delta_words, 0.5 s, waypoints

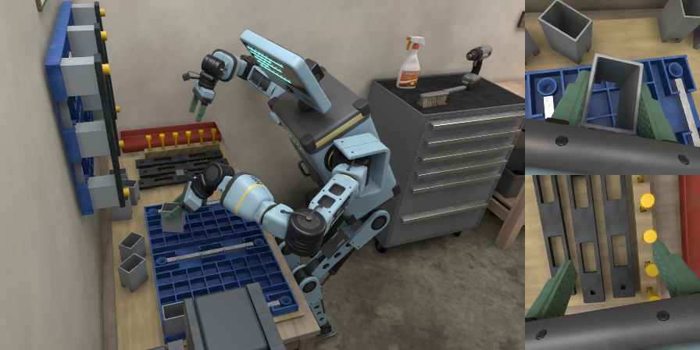R -235 746 1530, -34 92 -17, -41 1 91, 80. L -241 822 1000, -72 69 2, 3 0 100, 46. Base. Camera 974, 3 56 83, 100 -5 0

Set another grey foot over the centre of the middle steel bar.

R down 1 tipaway 0 L right 110 down 28 near 41 ccw 17 close 8 B500500500
